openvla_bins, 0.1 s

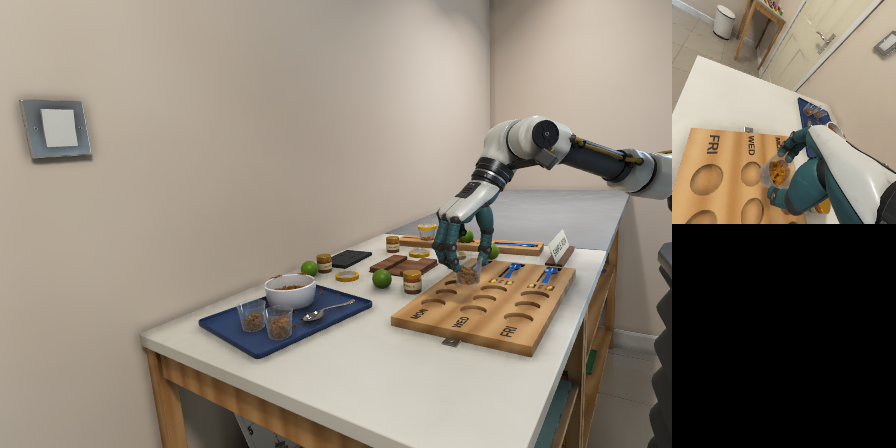R 228 64 729, 7 98 19, -94 13 -31, 41, tips 15 18 124, 24 74 125, 6 74 124, -10 43 56, -22 42 51. Base. Camera 316, -7 -98 -18

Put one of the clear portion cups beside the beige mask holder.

129 136 127 128 127 128 71 128 128 128 128 128 128 128 128 128 128 128 128 128 128 128 128 128 128
